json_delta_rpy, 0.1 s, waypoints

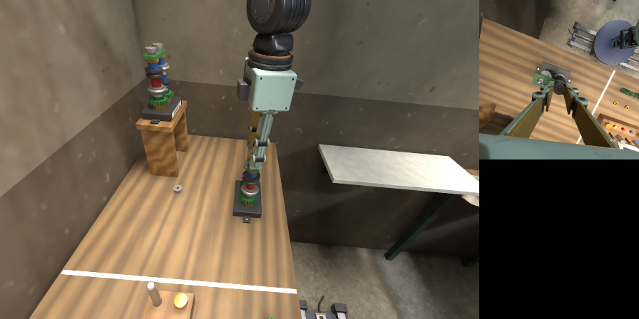R 688 193 209, 0 0 -100, -96 28 0, 28. Base. Camera 301 462 566, 68 -39 -62, -44 -89 8

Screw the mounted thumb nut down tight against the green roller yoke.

{"arm": {"position": {"x": 1.9, "y": 1.2, "z": 10.0}, "rotation": {"roll": -0.1, "pitch": -0.3, "yaw": 0.3}, "grip": 0.23}, "base": {"forward": 0.0, "left": 0.1, "turn_left": 0.0}}
